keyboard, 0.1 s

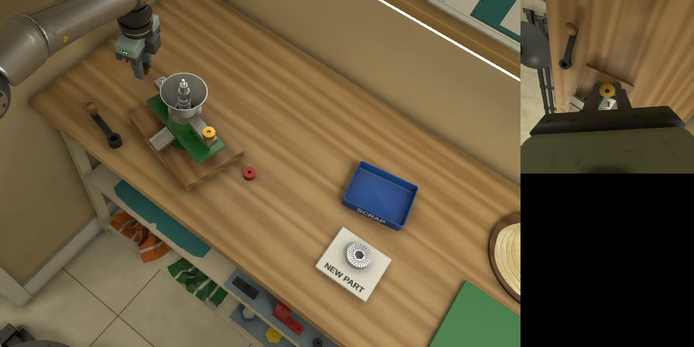R -177 901 763, 0 100 0, 36 0 93, 27. Base. Camera 1052, 8 87 49, 100 -10 0

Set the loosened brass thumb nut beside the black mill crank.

> a10 f8 w4 e12 x27
